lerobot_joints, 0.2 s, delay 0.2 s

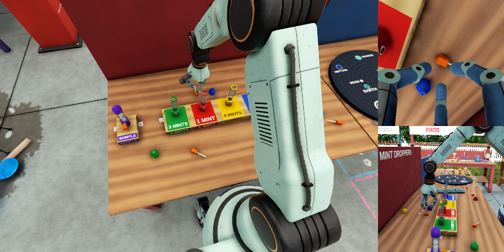R joints -3 37 94 -2 38 8, 546 26 68, 8 -1 -100, 100 -5 8, 32, tips 0 -24 146, 21 12 146, -21 12 146. Torso joints 292. Base. Head -14 62. Camera 33 194 685, 45 -11 -88, -24 -97 0
{"j1.pos": -3.1, "j2.pos": 36.5, "j3.pos": 93.9, "j4.pos": -2.2, "j5.pos": 38.3, "j6.pos": 7.7, "grip.pos": 23, "thumb_x.pos": 0.0, "thumb_y.pos": -24.1, "thumb_z.pos": 146.4, "index_x.pos": 21.2, "index_y.pos": 12.0, "index_z.pos": 146.1, "middle_x.pos": -20.6, "middle_y.pos": 11.8, "middle_z.pos": 146.3, "t1.pos": 291.8, "forward.pos": 0.0, "left.pos": 0.0, "turn_left.pos": 0.0, "pan.pos": -14.0, "tilt.pos": 62.1}

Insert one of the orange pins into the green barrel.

{"j1.pos": -2.9, "j2.pos": 41.5, "j3.pos": 92.8, "j4.pos": -2.1, "j5.pos": 34.7, "j6.pos": 6.7, "grip.pos": 23, "thumb_x.pos": 0.0, "thumb_y.pos": -24.2, "thumb_z.pos": 146.4, "index_x.pos": 21.6, "index_y.pos": 12.5, "index_z.pos": 146.2, "middle_x.pos": -20.2, "middle_y.pos": 12.3, "middle_z.pos": 146.5, "t1.pos": 291.8, "forward.pos": 0.0, "left.pos": 0.0, "turn_left.pos": 0.0, "pan.pos": -13.9, "tilt.pos": 62.1}
